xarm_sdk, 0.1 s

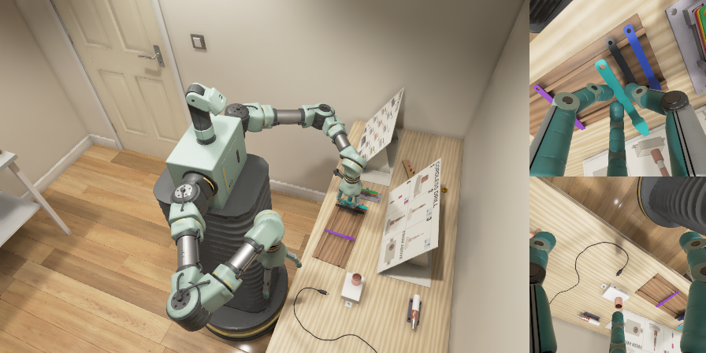R 343 -303 1067, 0 0 -100, 0 100 0, 142, tips 0 -82 147, 71 41 147, -71 41 147. L 520 179 878, 0 0 -100, 16 99 0, 14, tips 0 17 147, 12 -7 146, -11 -8 146. Base. Camera 560 -822 2101, -26 63 -73, 95 30 -8
right.set_servo_cartesian([342.8, -302.7, 1066.6, 179.9, -0.1, 179.9])
right.set_gripper_position(850)
right.move_thumb(0.0, -81.8, 146.7)
right.move_index(70.7, 40.8, 146.7)
right.move_middle(-70.7, 40.8, 146.7)
left.set_servo_cartesian([520.5, 179.0, 877.6, 179.8, 0.1, 171.0])
left.set_gripper_position(82)
left.move_thumb(0.0, 17.3, 146.8)
left.move_index(12.0, -7.3, 146.1)
left.move_middle(-10.9, -7.6, 145.7)
base.move(0.0, 0.0, 0.0)

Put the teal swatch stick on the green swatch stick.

right.set_servo_cartesian([342.8, -302.5, 1066.7, 180.0, -0.1, 179.9])
left.set_servo_cartesian([538.1, 239.9, 877.5, 179.8, 0.0, 173.0])
left.set_gripper_position(0)
left.move_thumb(0.0, 13.9, 144.9)
left.move_index(11.1, -5.3, 145.2)
left.move_middle(-10.9, -4.7, 145.7)
base.move(-0.1, 0.0, 0.0)
